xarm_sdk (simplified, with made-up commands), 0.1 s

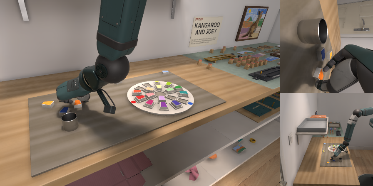R 634 279 26, 63 -23 -74, 37 93 3, 13, tips 15 27 125, 15 67 125, 7 43 74. Base. Camera 134 352 318, 74 -46 -48, -51 -86 4
arm.set_servo_cartesian([634.0, 278.8, 26.0, 178.0, 42.1, 157.2])
arm.set_gripper_position(118)
arm.move_thumb(15.4, 26.8, 124.5)
arm.move_index(15.3, 67.3, 125.1)
arm.move_middle(6.6, 43.1, 73.9)
base.move(0.0, 0.0, 0.0)

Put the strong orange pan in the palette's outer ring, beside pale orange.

arm.set_servo_cartesian([633.9, 279.0, 24.0, 177.9, 42.1, 157.1])
arm.set_gripper_position(71)
arm.move_thumb(15.4, 31.8, 124.5)
arm.move_index(15.3, 63.3, 125.1)
arm.move_middle(6.6, 43.2, 74.2)
base.move(-0.2, 0.0, 0.0)
